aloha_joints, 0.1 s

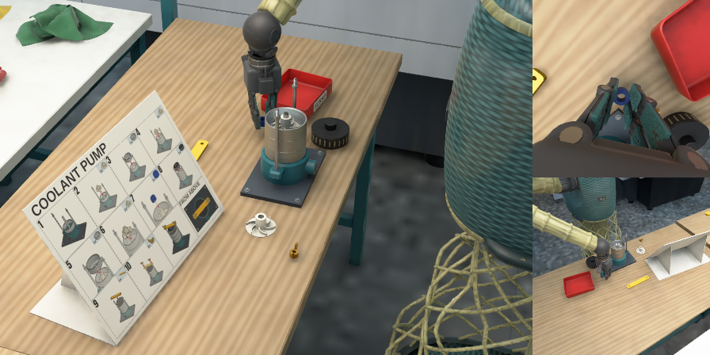R joints 117 40 40 117 -84 -54 -55, 643 -203 49, -1 -1 -100, -86 -50 1, 21. Torso joints 657. Camera 122 1357 1131, 25 -75 -61, -95 -31 0
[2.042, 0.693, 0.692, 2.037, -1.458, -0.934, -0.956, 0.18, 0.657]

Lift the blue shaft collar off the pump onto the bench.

[2.013, 0.682, 0.679, 2.030, -1.495, -0.903, -0.934, 0.00, 0.657]
